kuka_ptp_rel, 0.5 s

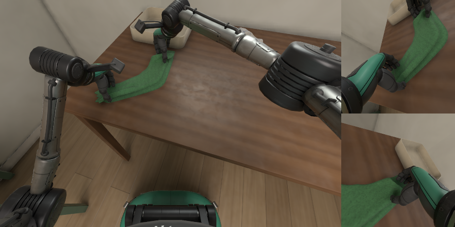R joints 90 7 -77 54 57 -58 28, 704 38 827, 0 0 -100, 93 38 0, 52, tips 15 13 124, 21 80 126, 4 80 125, -12 81 122, -28 83 109. L joints 24 18 -9 128 9 -101 22, 501 211 827, 0 1 -100, -99 -11 0, 52, tips 15 -14 124, 21 -81 125, 4 -80 125, -13 -81 122, -28 -83 109. Torso joints 170. Base. Head 0 45. Camera 173 0 1198, 54 0 -84, 0 -100 0

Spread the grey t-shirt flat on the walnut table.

R: PTP_REL {A1 3.05, A2 1.24, A3 2.22, A4 3.16, A5 1.11, A6 -4.81, A7 0.14}
R: GRIP(51.9)
L: PTP_REL {A1 1.66, A2 0.38, A3 0.37, A4 5.01, A5 -1.21, A6 -0.26, A7 0.34}
L: GRIP(51.7)
